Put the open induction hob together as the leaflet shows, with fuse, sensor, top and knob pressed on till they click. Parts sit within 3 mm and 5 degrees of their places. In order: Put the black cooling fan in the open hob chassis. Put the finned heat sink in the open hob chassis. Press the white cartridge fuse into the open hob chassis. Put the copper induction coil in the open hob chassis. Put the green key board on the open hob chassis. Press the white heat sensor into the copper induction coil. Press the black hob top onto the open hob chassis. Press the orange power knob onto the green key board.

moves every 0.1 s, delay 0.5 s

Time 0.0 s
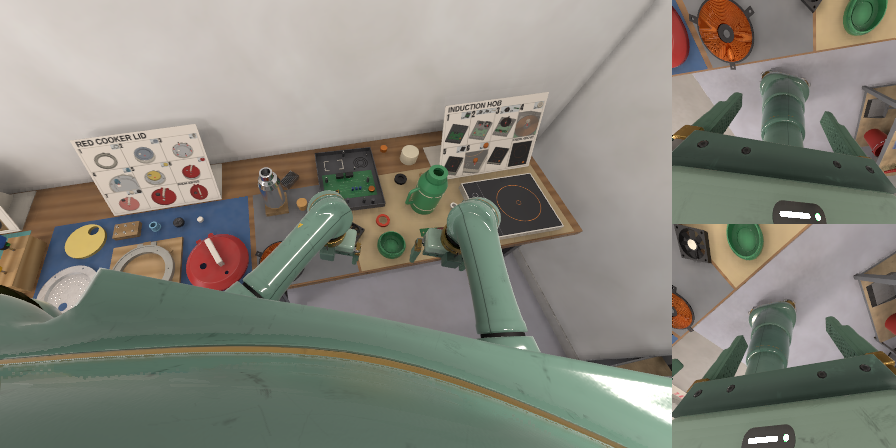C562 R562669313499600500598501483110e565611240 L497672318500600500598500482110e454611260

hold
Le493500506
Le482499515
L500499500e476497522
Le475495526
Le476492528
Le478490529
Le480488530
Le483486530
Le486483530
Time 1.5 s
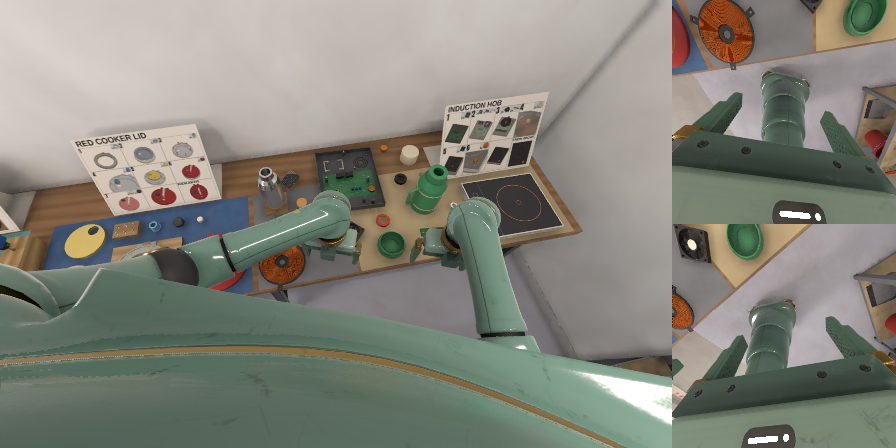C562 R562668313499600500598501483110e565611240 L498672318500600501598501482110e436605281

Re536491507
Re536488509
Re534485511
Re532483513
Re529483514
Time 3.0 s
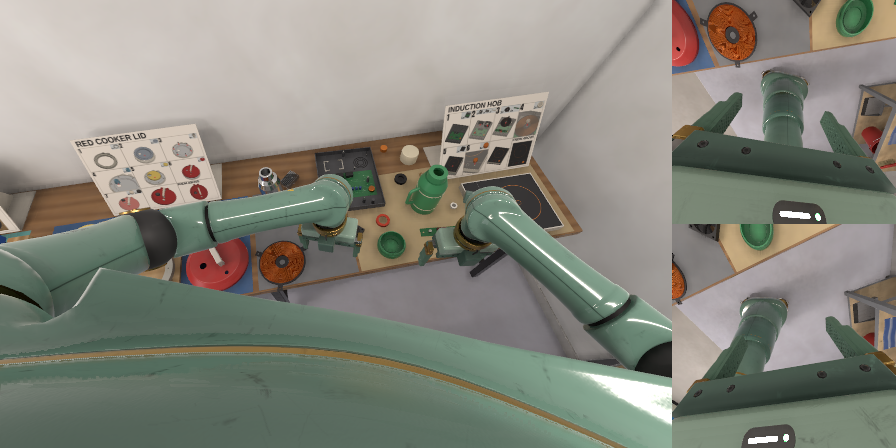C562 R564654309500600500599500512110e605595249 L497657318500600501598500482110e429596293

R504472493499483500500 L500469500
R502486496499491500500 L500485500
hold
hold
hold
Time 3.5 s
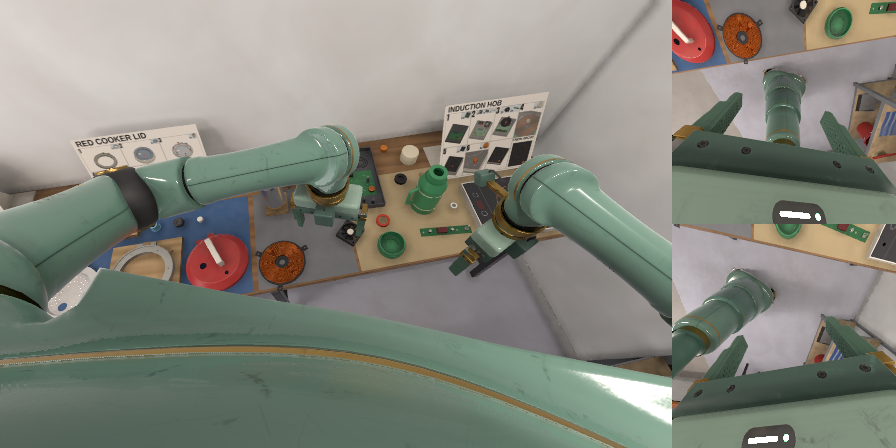C562 R569628303499600500579500561110e618582250 L497629318501600502598500482110e426585304

L499499499 B502500505
B506501515
B511502528
B516502540
B520503549
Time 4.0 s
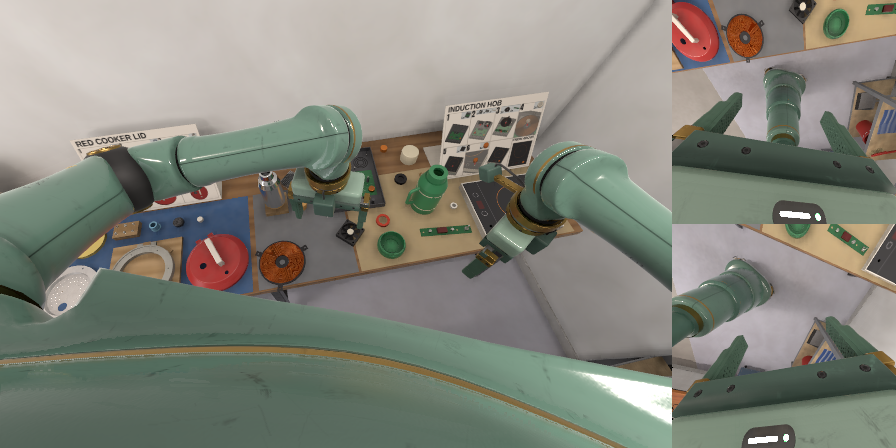C562 R569623301500600500572501570110e621578251 L497623318500600501598500482110e426580308

B524504557
B525504561
B526504563
B525503560
B522503555
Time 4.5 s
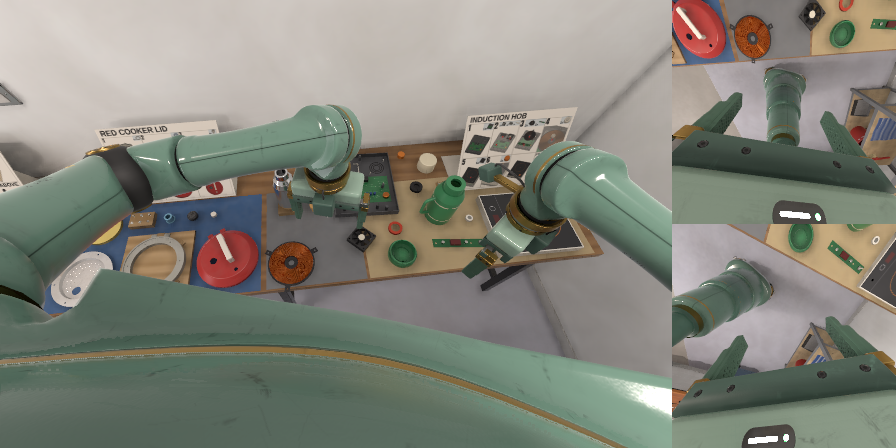C562 R569623301499600500572501570110e621578248 L497623318500600501598500482110e427580309

B519503547
B515502535
B509501523
B504501511
L501499497 B504499509
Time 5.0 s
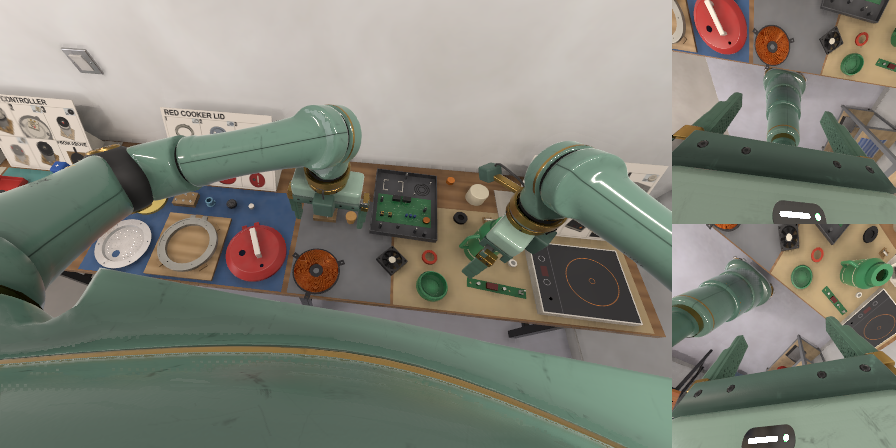C562 R569623301500600499572501570110e621578247 L497623318500600501598500482110e428580308

B508497519
B513496533
B517495546
B521494556
B524494563
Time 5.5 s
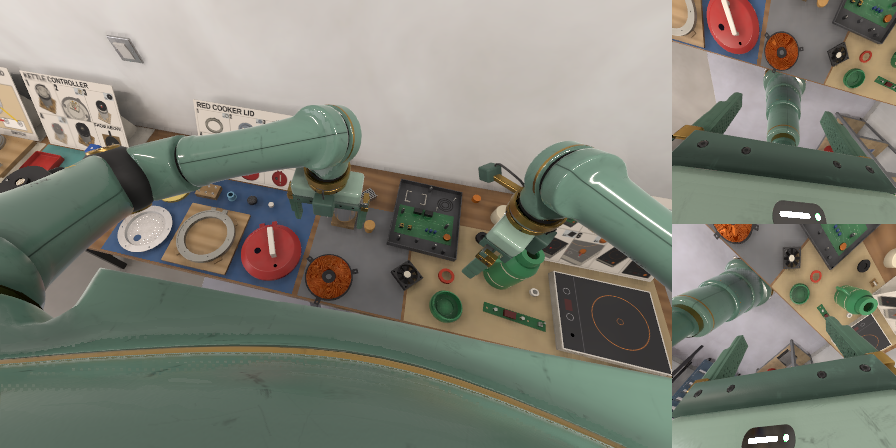C562 R569623301500600499572501570110e621578250 L497623318500600501598500482110e426580308

B525494565
B525493565
B523493561
B520495551
B516496541
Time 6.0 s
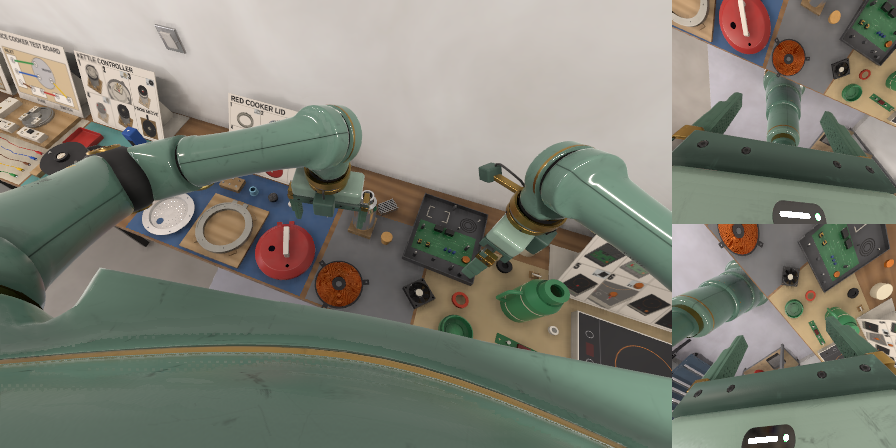C562 R569623301499600499572501570110e621578247 L497623318500600501598500482110e427580308

B511497529
B506498515
hold
hold
hold
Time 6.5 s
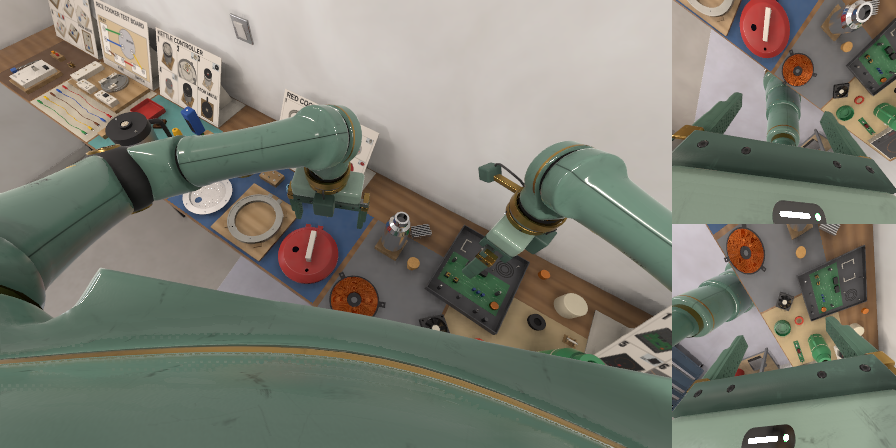C562 R569623301499600499572501570110e620578248 L497623318500600501598500482110e426580308

hold
hold
hold
hold
hold
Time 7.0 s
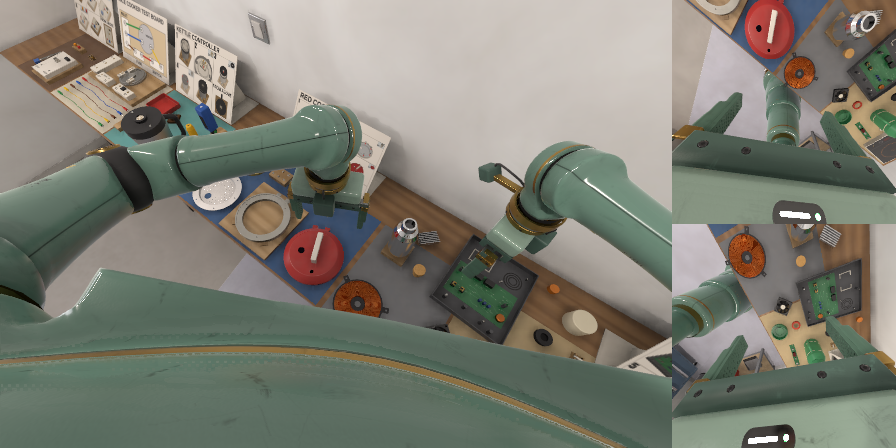C562 R569623301499600499572501570110e621578251 L497623318500600501598500482110e426580308

hold
R500502500 L500502500e499499502
R500505500e503499502 L500505500e498497505
R500508500e505499504 L499508500e498498507
R500511500e505504503 L500511500e498501507
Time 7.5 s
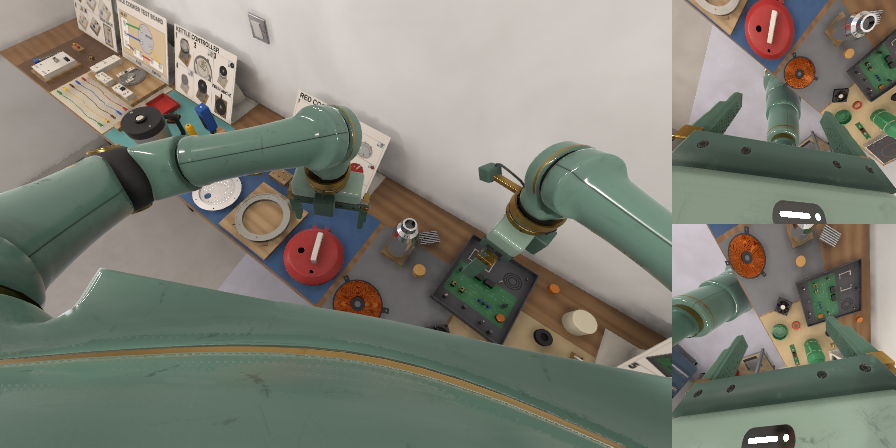C562 R569623301500600499572501570110e621578251 L497623318500600501598500482110e426580308

R500515499e504509503 L500515499e498506506
R500517499e503512503 L500517500e499509505
R500520500e503514502 L500520500e499512505
R500523500e502516502 L499523500e499514504
R500525500e501518501 L499525500e499516503
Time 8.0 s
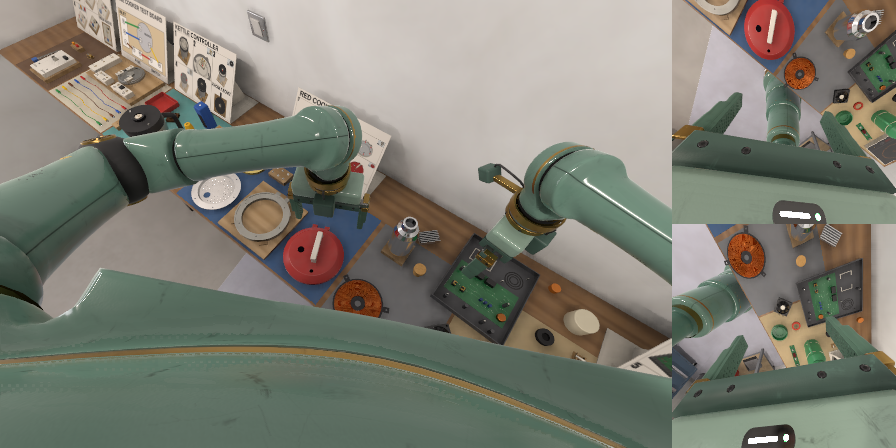C562 R569623301500600499572501570110e622575252 L497623318500600501598500482110e426576310

R500524500e501519501 L500524499e499516502
R500520499e502517501 L500520499e500515503
R500520499e502517501 L500520500e500516503
R499520500e501518501 L500520500e500517502
R499520500e501518501 L500521500e500516502
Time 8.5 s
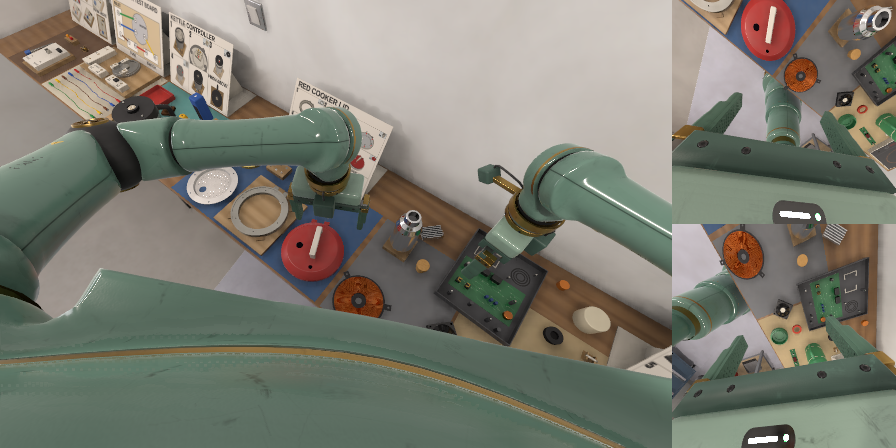C562 R569624301500600499572501570110e624571253 L497624318500600501598500482110e425571312

R500519500e501517501 L500519500e500515503
R500520499e502518501 L500519500e500516502
R500519499e501518501 L500519499e500516502
R500519500e501517501 L500519499e500516502
R500518500e501517501 L500518500e500516502
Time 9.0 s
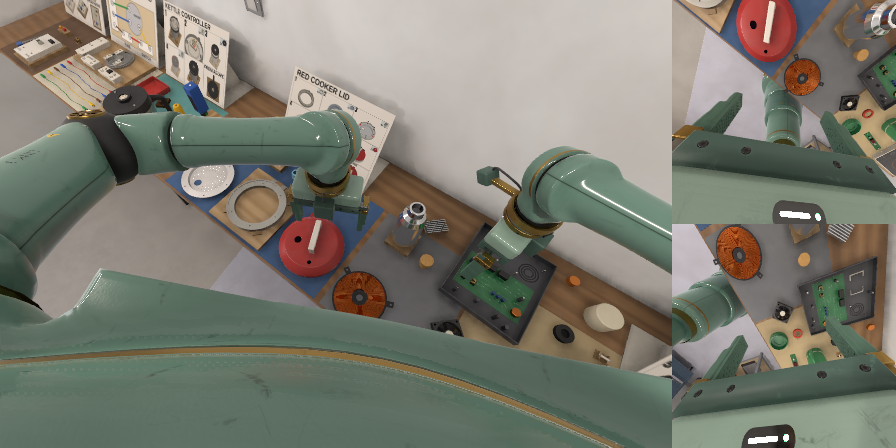C562 R569625301500600499572501570110e624570253 L497625318500600501598500482110e425569314

R500518500e501517501 L500518500e500516502
R500519499e501517501 L499519499e500516502
R500520499e501518501 L499519499e500517502
R500519500e501518502 L500519500e500517503
R500520500e501519502 L500521500e500518503
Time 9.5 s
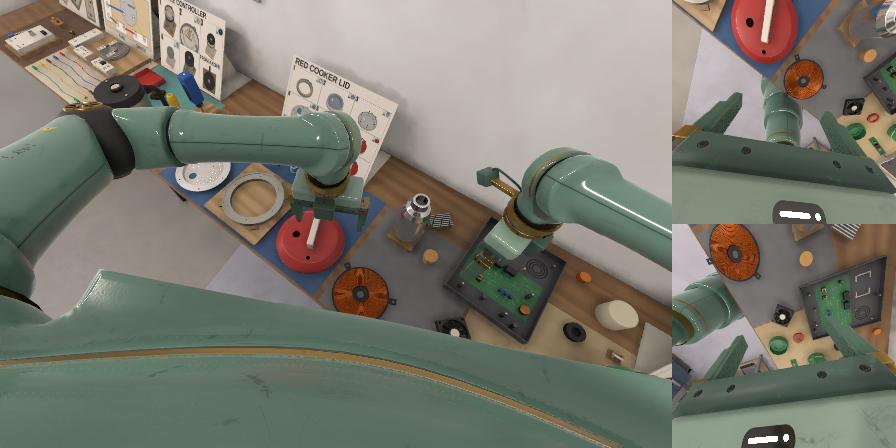C562 R569625301500600499572501570110e625569254 L497625318500600501598500482110e425567315

R500523500e501520501 L500523500e500519502
R500520499e501519501 L500520499e500518503
R500519499e501519501 L500519499e500517503
R499520500e501519502 L500520499e500518503
R499521500e501519502 L500521500e500518503
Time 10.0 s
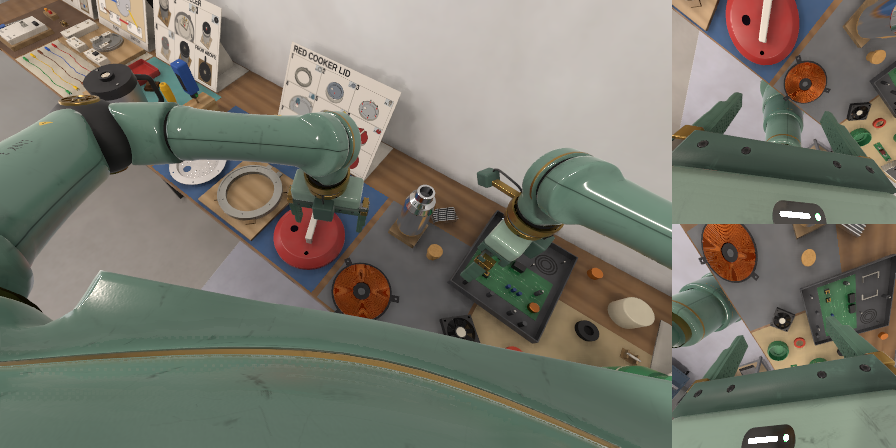C562 R569625300500600499572501570110e625568254 L497625317500600501598500482110e424565315

R500520500e501519502 L500520500e500518503
R500521500e501520501 L500521500e500519503
R500520500e501519502 L500520500e500518503
R500520499e501518502 L500520500e500517503
R500519499e502518502 L500519500e500517504
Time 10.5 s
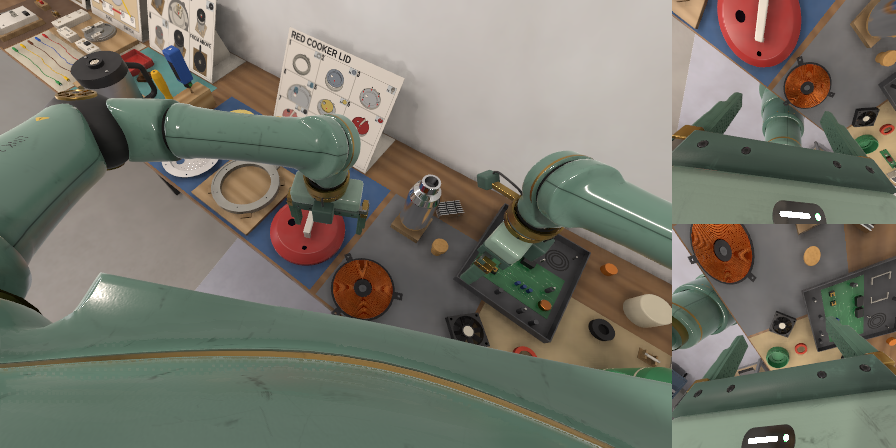C562 R569625299500600499572501570110e626567253 L497625316500600501598500482110e424564316

R500519500e502519502 L500519499e500518504
R500520500e501520502 L499520499e500518504
R500520500e501519502 L500519500e500517504
R499520499e502519502 L500520500e501517504
R499520499e502519502 L500521499e501518504
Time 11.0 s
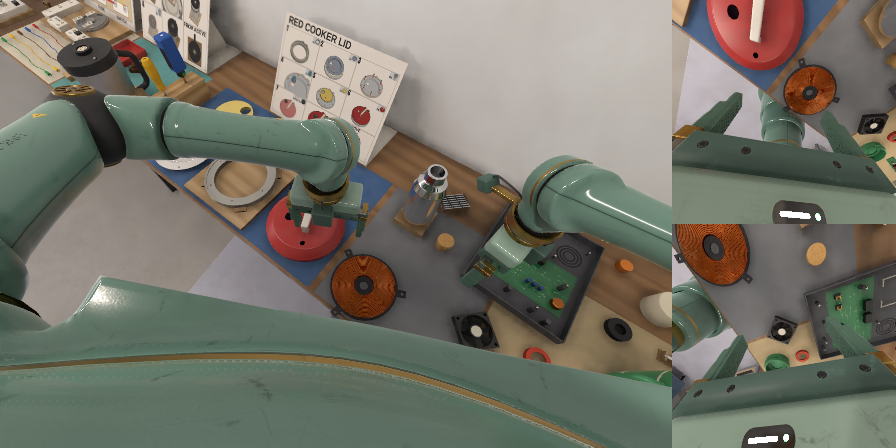C562 R569625297500600499572501570110e626566253 L497625315500600501598500482110e424562316

R500520500e502519503 L500520500e501518504
R500519500e502518503 L500519500e501517505
R500518500e502518503 L500518500e501516505
R500519499e502518503 L500519499e501516505
R500519499e502518503 L499519499e501515506
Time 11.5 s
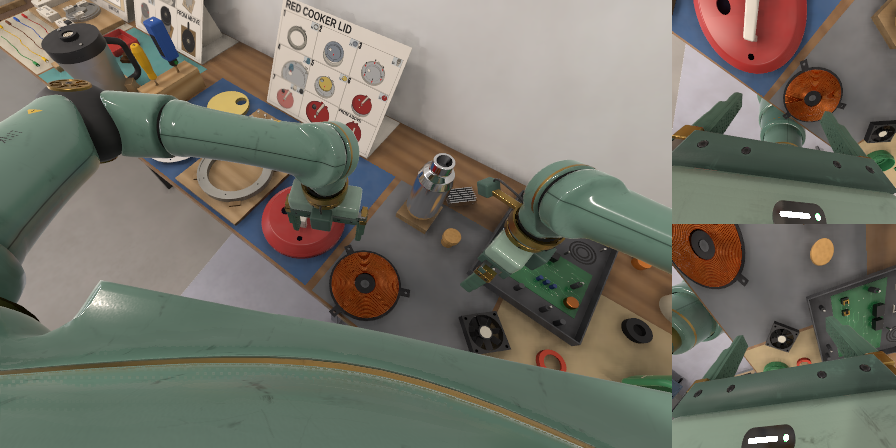C562 R568625295500600499572501570110e626565252 L496625312500600501598500482110e424561316

R500517500e503517503 L499517500e501514506
R500515500e503516504 L500514500e501513507
R500512500e503513504 L500512499e501510506
R500508500e502508503 L500508499e501505505
R500504499 L500504500e501500503
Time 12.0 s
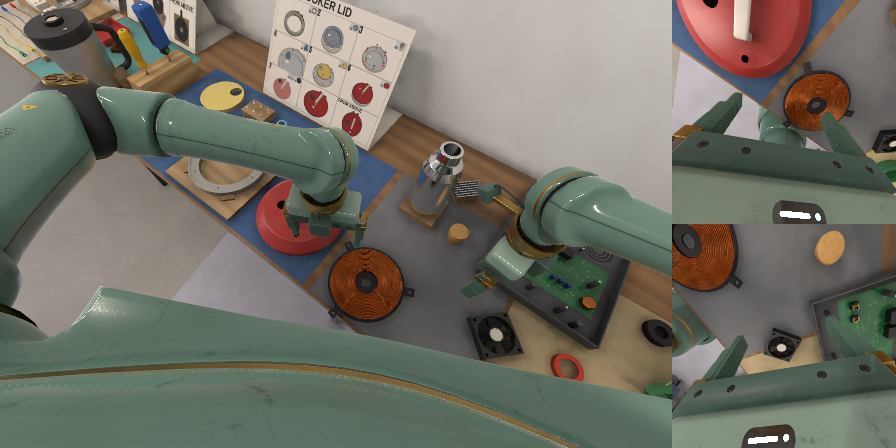C562 R568624292500600499572501570110e627565251 L496624309500600501598500482110e424560316

Le501498502
hold
hold
R500501499500498501497
R505503490501489503500
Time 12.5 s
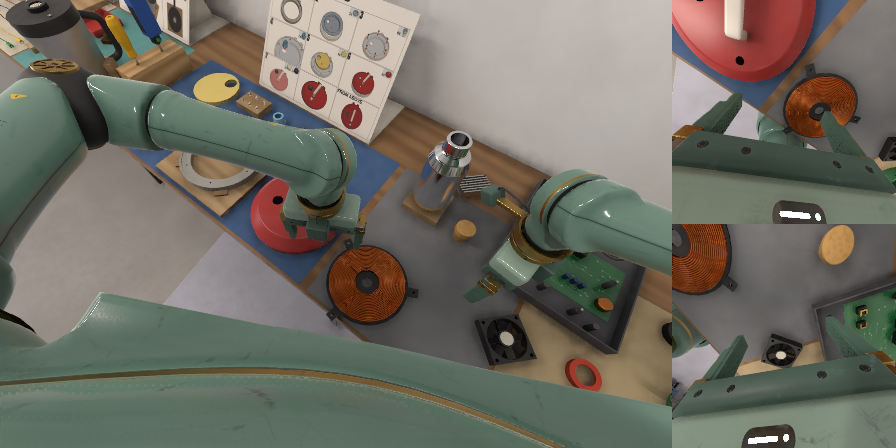C562 R567622290500600499572501570110e628563250 L495622307500600501598500482110e424556316

R511504480502478506494
R515506470503468509500
R518507465504462511495
R519508462505459511500
R518509465505461510500
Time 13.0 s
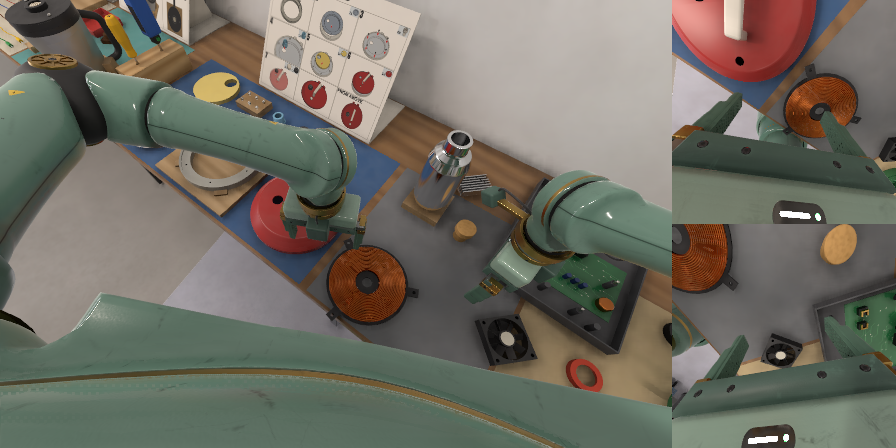C562 R568623289498600500569501572107e628563249 L495622307500600501598500482110e424555317

R514513473503469508500
R510519482502480506500
R505523491501490503500
R501522497500497500503
R500513499
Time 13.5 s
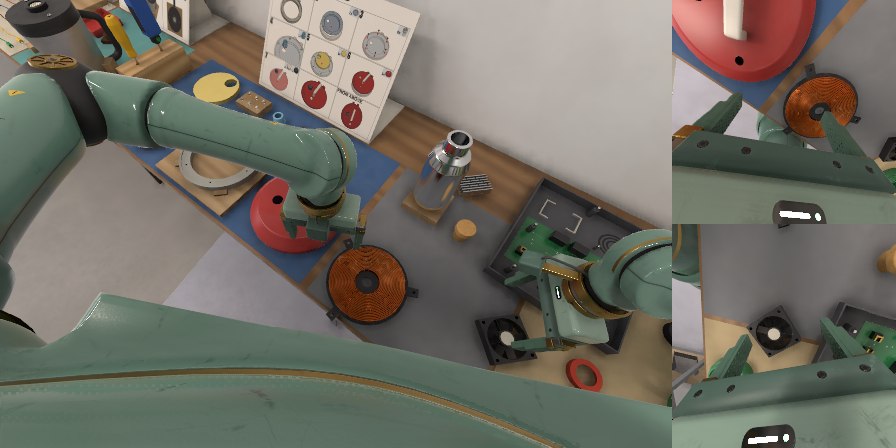C562 R577627272481598500510502599096e637553226 L495622307500600501598500482110e424555317

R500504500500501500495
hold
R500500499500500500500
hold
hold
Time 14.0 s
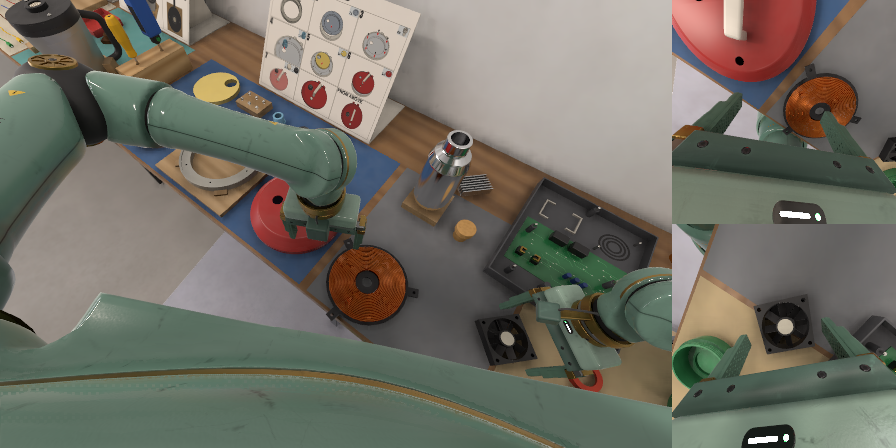C562 R580637266474597496484500599099e637549220 L495622307500600501598500482110e424555317

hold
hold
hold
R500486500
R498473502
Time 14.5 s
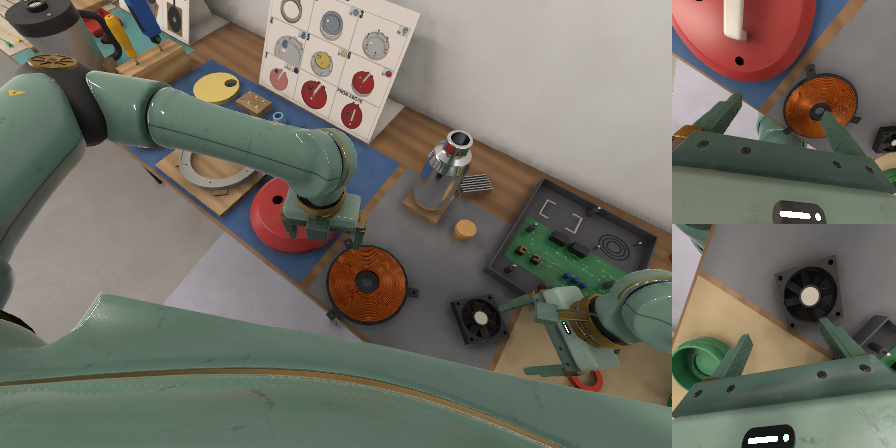C562 R581638266474597496485500599094e637550220 L495622307500600501598500482110e424555317

R488470510
R478475518
R470490526499499500500
R466504530
R470514525500499500500
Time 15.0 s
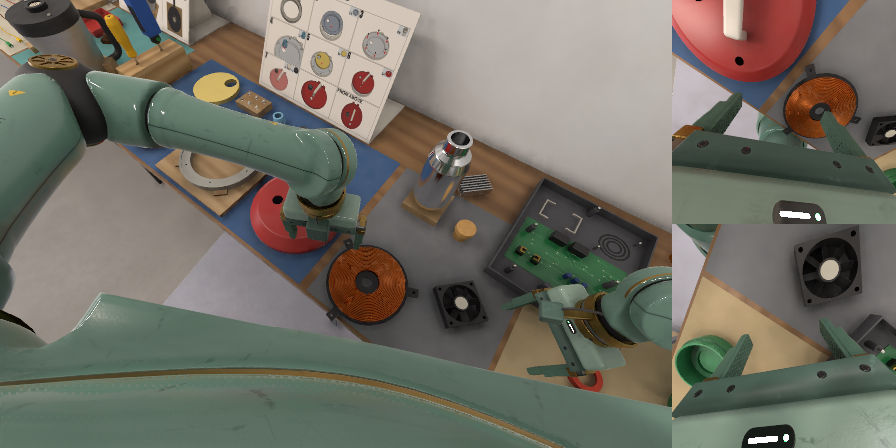C562 R581633266474597496485500599094e637548219 L495622307500600501598500482110e424556317

R479520517e488524524
R489523508
R497522502
R500515500
hold
